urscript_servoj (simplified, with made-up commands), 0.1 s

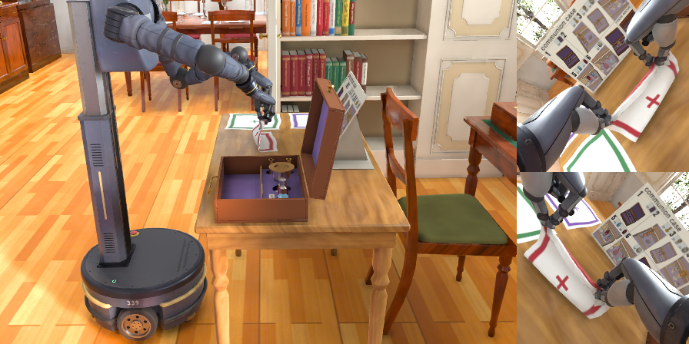R joints 73 25 -105 97 34 -56 75, 534 -17 113, -1 0 -100, 94 35 -1, 0, tips 14 37 126, 24 50 126, 6 51 126, -10 43 56, -22 42 51. L joints 16 17 -19 108 19 -79 5, 530 152 132, 0 0 -100, -94 33 0, 0, tips 15 -40 125, 22 -46 124, 7 -47 126, -10 -43 56, -22 -42 51. Torso joints 770. Base. Camera 500 -2034 742, 0 92 -39, 100 -1 -2
right: servoj([1.2768, 0.4357, -1.8297, 1.6994, 0.5908, -0.9688, 1.3054])
right: rq_move(255)
right: set_thumb([0.014, 0.037, 0.126])
right: set_index([0.024, 0.050, 0.126])
right: set_middle([0.006, 0.051, 0.126])
right: set_ring([-0.010, 0.043, 0.056])
right: set_little([-0.022, 0.042, 0.051])
left: servoj([0.2717, 0.2930, -0.3260, 1.8763, 0.3389, -1.3817, 0.0840])
left: rq_move(255)
left: set_thumb([0.015, -0.040, 0.125])
left: set_index([0.022, -0.046, 0.124])
left: set_middle([0.007, -0.047, 0.126])
left: set_ring([-0.010, -0.043, 0.056])
left: set_little([-0.022, -0.042, 0.051])
set_torso([0.770])
set_base([0.000, 0.000, 0.0000])

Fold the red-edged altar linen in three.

right: servoj([1.2847, 0.4228, -1.8275, 1.6410, 0.6219, -0.9317, 1.2682])
right: set_thumb([0.016, 0.054, 0.121])
right: set_index([0.023, 0.044, 0.124])
right: set_middle([0.005, 0.044, 0.123])
right: set_ring([-0.011, 0.043, 0.056])
right: set_little([-0.021, 0.042, 0.051])
left: servoj([0.3088, 0.2830, -0.3289, 1.8329, 0.3439, -1.3772, 0.0753])
left: rq_move(254)
left: set_thumb([0.019, -0.070, 0.110])
left: set_index([0.019, -0.033, 0.118])
left: set_middle([0.004, -0.033, 0.117])
left: set_little([-0.021, -0.042, 0.051])
set_torso([0.771])
set_base([0.000, 0.000, -0.0001])
